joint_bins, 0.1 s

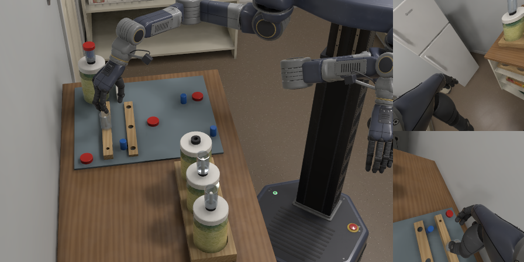R joints 82 83 -76 77 77 -65 4, 513 -534 1021, 0 0 -100, 98 -20 0, 47, tips 15 16 124, 24 77 125, 7 77 125, -10 40 66, -22 39 60. L joints -58 81 56 137 -78 -98 -51, 355 237 1084, 0 0 -100, -94 -34 0, 96, tips 15 12 123, 21 -106 124, 4 -106 125, -13 -107 122, -28 -104 102. Torso joints 587. Base. Camera 1526 430 2158, -62 -40 -67, -54 84 0

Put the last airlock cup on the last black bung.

129 123 128 120 128 131 118 124 128 128 128 128 128 128 128 128 128 128 128 128 128 128 128 128 128 128 128 128 128 128 255 128 128 128 128 128 128 128 128 128 128 128 128 128 128 128 128 128 128 128
